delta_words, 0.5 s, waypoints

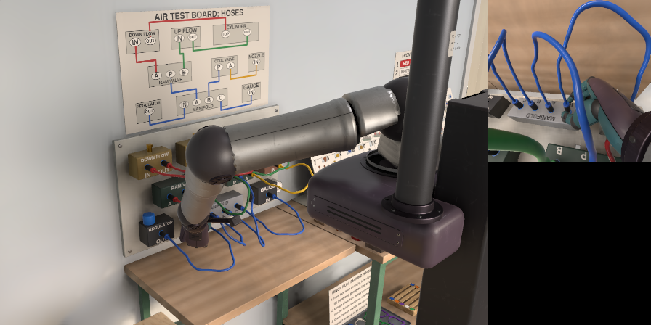R -111 655 1260, 2 9 100, -10 99 -9, 10, tips 15 29 124, 15 66 125, 6 43 74, -10 40 66, -21 39 60. Base. Camera 1604, 0 35 94, 100 0 0

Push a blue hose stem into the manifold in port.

R cw 1 close 8t500505500i501493500m500500500r500500499l500500500 B500500500
